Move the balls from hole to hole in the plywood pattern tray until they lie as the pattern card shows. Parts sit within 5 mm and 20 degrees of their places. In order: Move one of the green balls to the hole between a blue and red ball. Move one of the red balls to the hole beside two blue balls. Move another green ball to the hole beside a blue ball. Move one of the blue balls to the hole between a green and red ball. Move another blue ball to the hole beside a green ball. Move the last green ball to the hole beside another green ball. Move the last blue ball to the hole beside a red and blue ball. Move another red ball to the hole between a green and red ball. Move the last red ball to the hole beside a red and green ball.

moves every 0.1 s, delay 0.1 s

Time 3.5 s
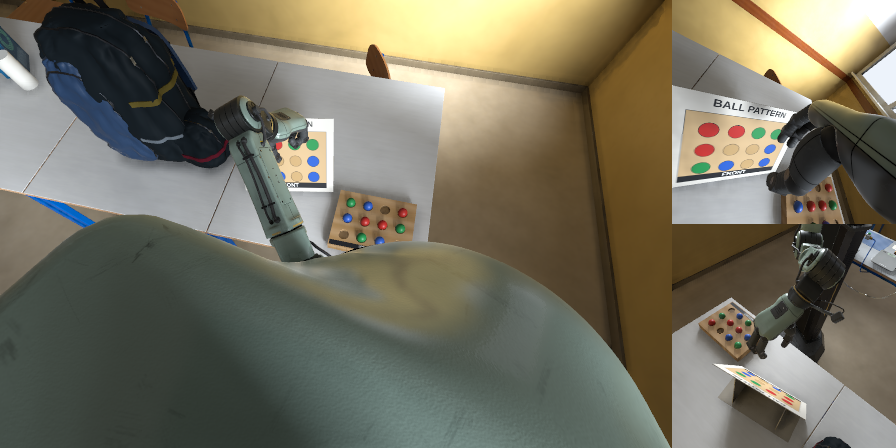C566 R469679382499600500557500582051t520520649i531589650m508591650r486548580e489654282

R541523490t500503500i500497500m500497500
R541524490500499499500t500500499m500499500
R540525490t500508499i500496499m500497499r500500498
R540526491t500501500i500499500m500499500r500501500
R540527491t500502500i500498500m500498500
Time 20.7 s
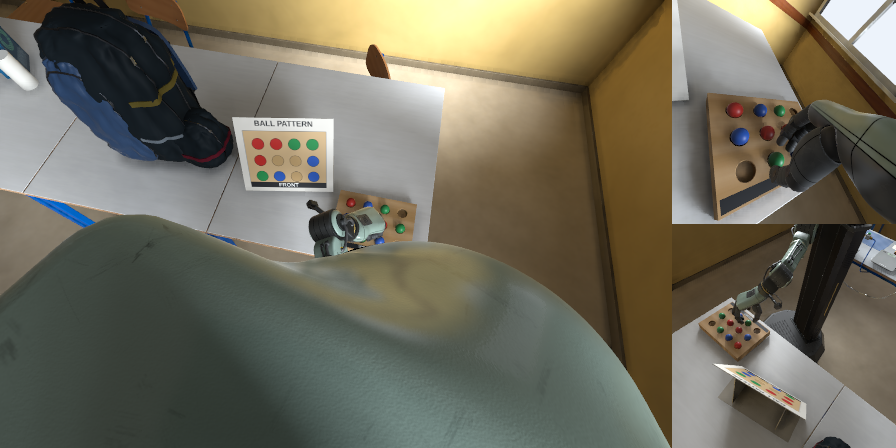C566 R519725339500600499584500554035t520529648i530583650m508583650r486549579e508664235

R500507500t500504500i501496500m500495500
R500505499t500508500i501493500m500492500
Rt500511500i500490500m500490500
Rt500503500i499500500m501500500
Rt500506499i499500500m500499499r500500498
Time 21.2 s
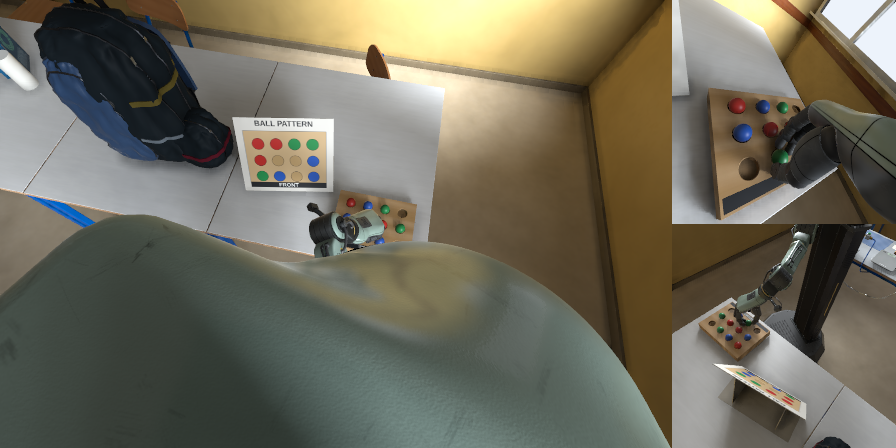C566 R519728340500600500584500554022t520534649i531575650m508576650r486549579e508664235

Rt501510497i499499499m500497498r500500496
Rt501512497i500496499m500495498
Rt501512497i500495499m500493498r500500497
Rt500510497i500495499r500500497
R501499500r500500497
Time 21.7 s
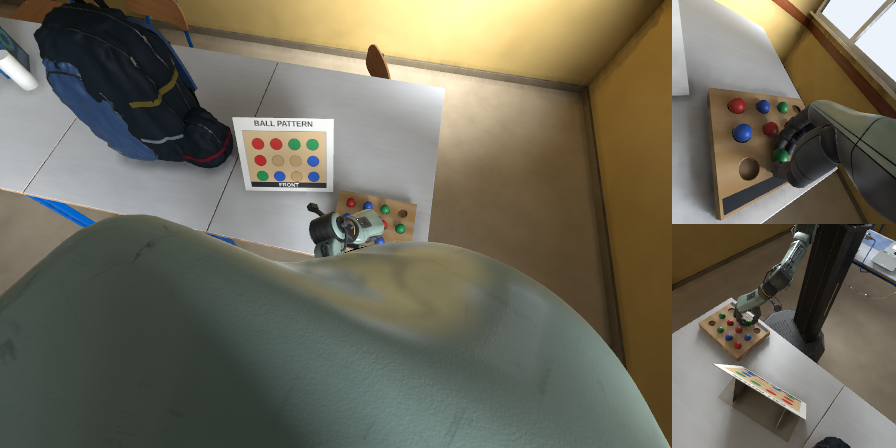C566 R519728339500600500584500554020t520537648i531576649m508577649r486549574e508664235

R500495500t500511497r500501497
R500491500r500501497
R500487500
R500486500m500493498r500501497
R500491501
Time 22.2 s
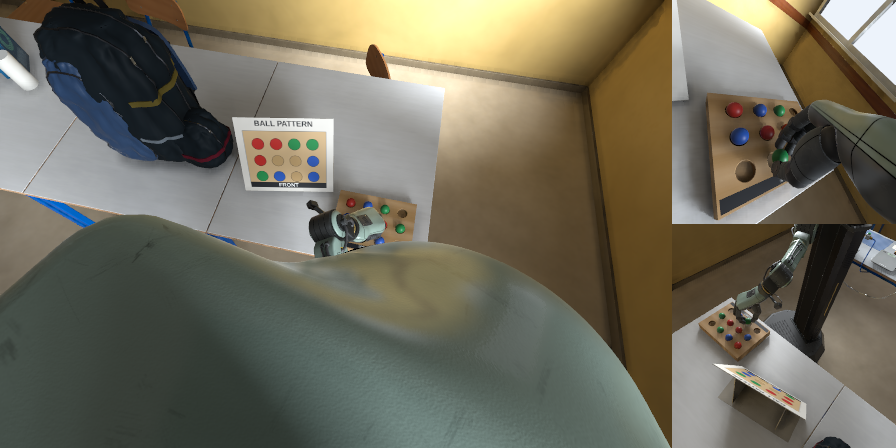C566 R519723339500600500584500554020t520537648i531576649m508577650r486550571e508664234

R500497500
Rr500501498
hold
R499499500
R495494501
R488490503
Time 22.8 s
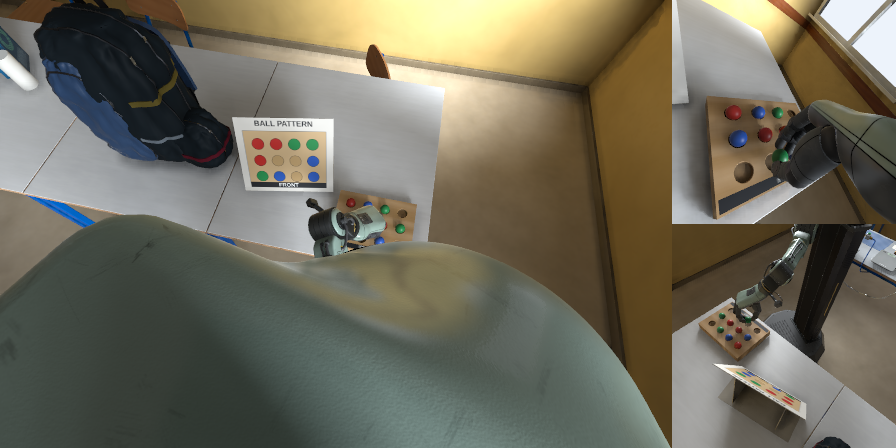C566 R518721339500600500584500554020t520537648i531575649m509577650r486551567e508664235

R476494505
R467500507
R473507506
R485511503
R494513501
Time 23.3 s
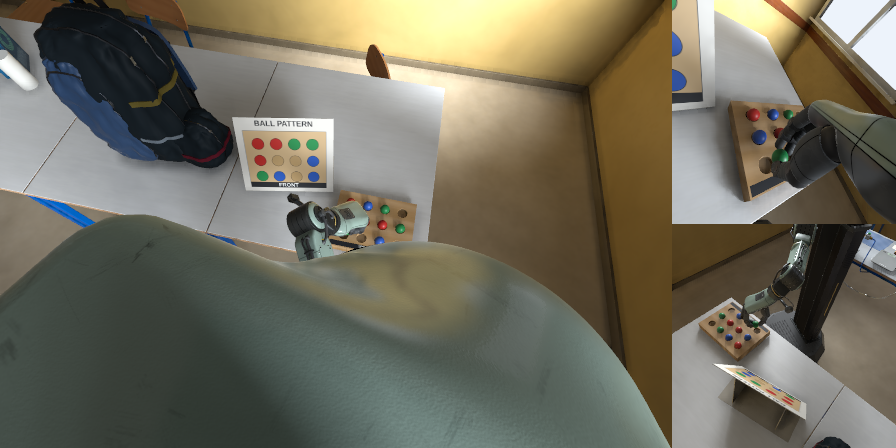C566 R506721342501600500584499553020t520537648i531575649m509577650r486551567e508664240

R498513500
R500511500
R500508500t501508498i499497499m499494498
R500506500t500503499i500499499m500498499
R500504500t500499500i500501500m500501500
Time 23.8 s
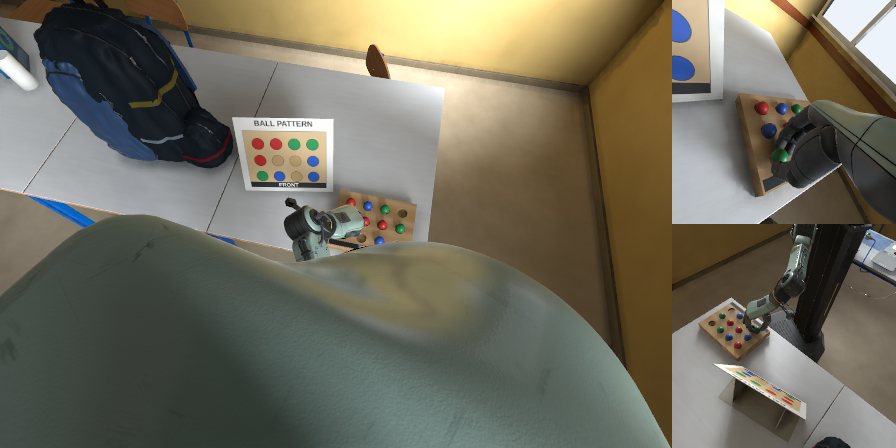C566 R505727342500600500584500554020t520537648i531575649m508577650r486551567e507664241

hold
R500500500t500499500i500501500m500501500
Rt500499500i500501500m500501500
Rt500497500i500504500m500503500
Rt500494500i500506500m500507499r500499504
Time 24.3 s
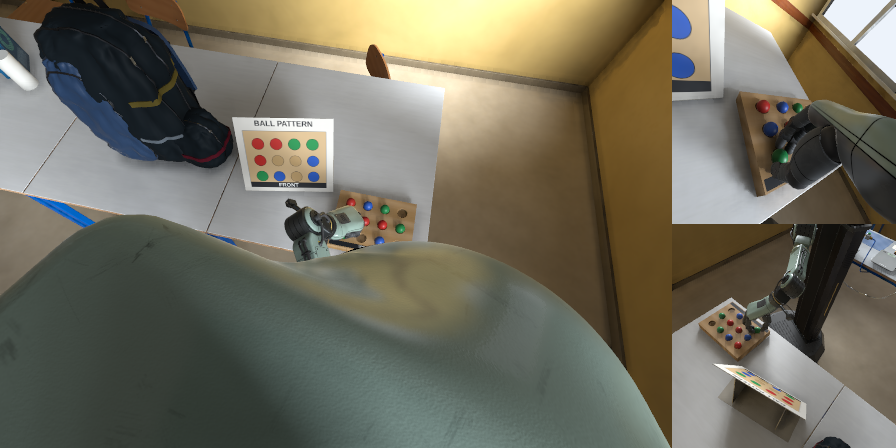C566 R505728342500600500584500554024t520534648i531577649m508579650r486551567e507664241

Rr500499506
R500497500m500503500r500499508
R500492500i500501501r500499507
R501488503r500499506
R502485508r500499504
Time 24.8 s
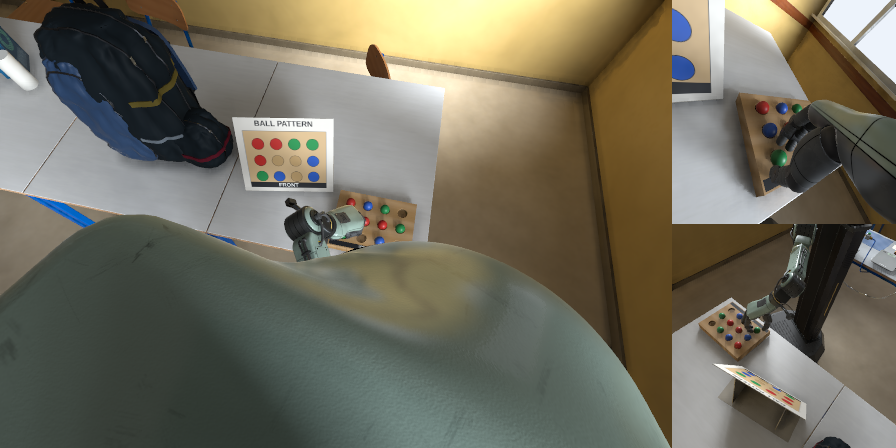C566 R505726342500600500584500554035t520529648i531583649m508584650r486550575e507664240

R504486518
R507491530
R508497532
R505501522
R502502510
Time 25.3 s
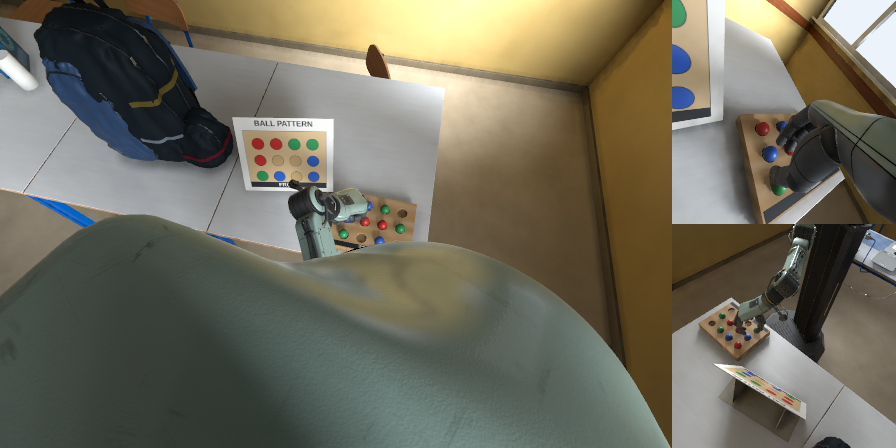C566 R507721353500600499584500554035t520529648i531583650m508584650r486549579e505663250

R501501502
hold
hold
hold
R500507501
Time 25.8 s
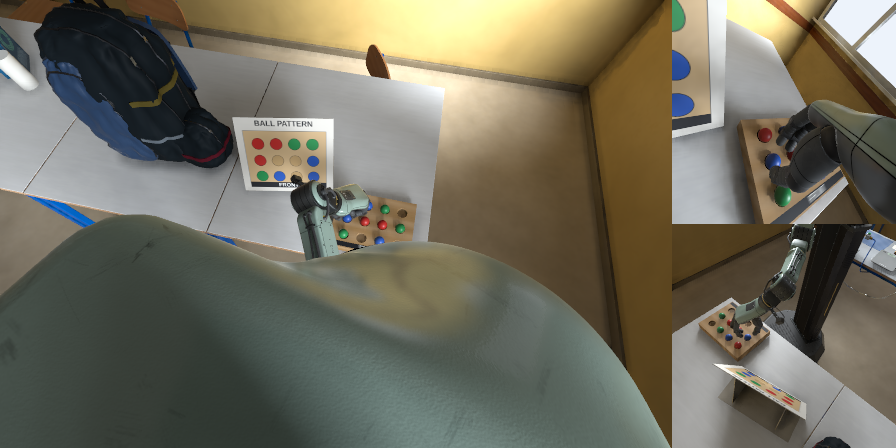C566 R508721356500600500584500554035t520529648i531583650m508584650r486549579e505663253

R500513500
R500514500
R500511500i500497500m500498500
R500508500t500504501i500494500m500495500
R500505500t500507501i500494500m500491500
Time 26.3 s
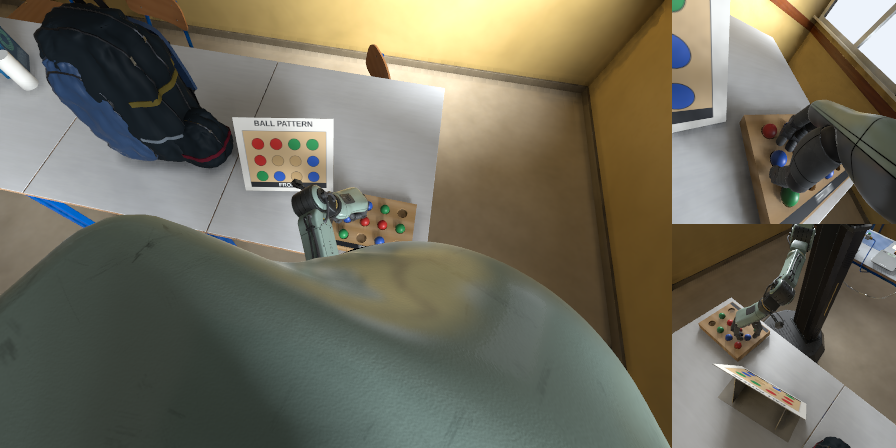C566 R508727356500600500584500554035t520529648i531583650m508584650r486549579e504663253

Rt500510500i500494500m500490500
Rt500506500i500494500m500495500
Rt500506499i500495499m500500499
Ri500498499m500497498
Rt501509498i499497499m499494498r500500498
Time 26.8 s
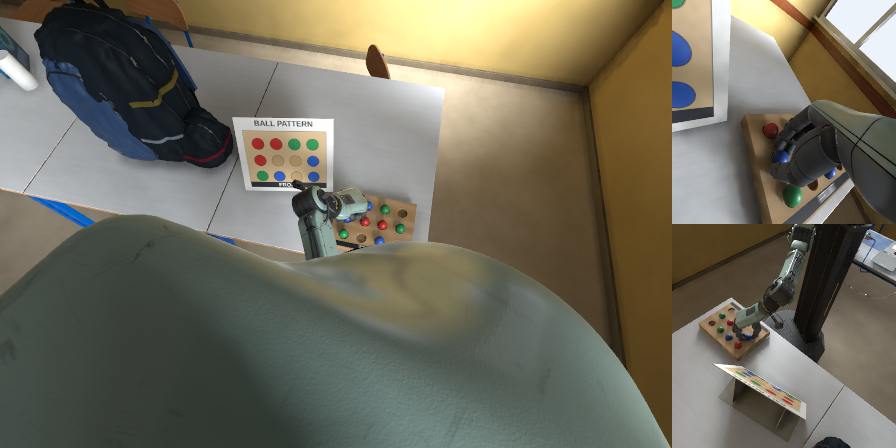C566 R508728356500600500584500554022t519534649i531573650m508577650r486549579e504663253

Rt501514496i499496498m499492497r500500496
hold
R501500499t501514496i499495498m500492497r500500497
R501496499i499495499r500500497
R500491500t501511497i499496499m500493498r500500497
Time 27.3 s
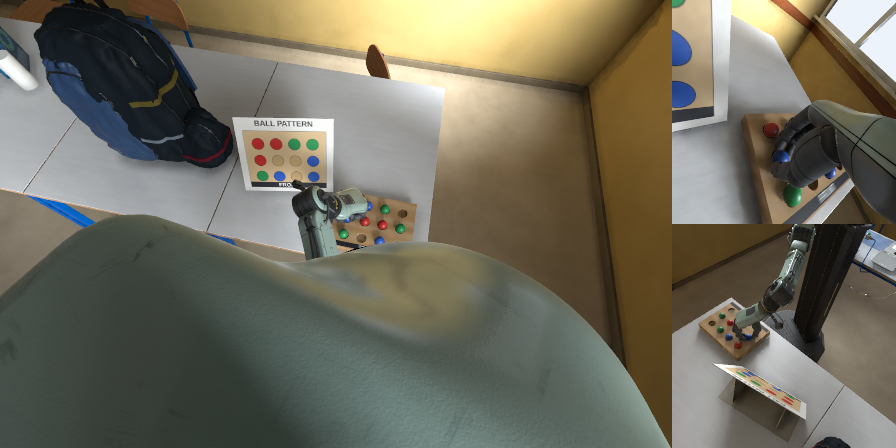C566 R508727356500600500584500554019t520536649i531573649m508576650r486549575e505663253

R500486500t500509498i500497500r500501497
R500486500r500501497
R500491500r500501497
Rr500501497
hold
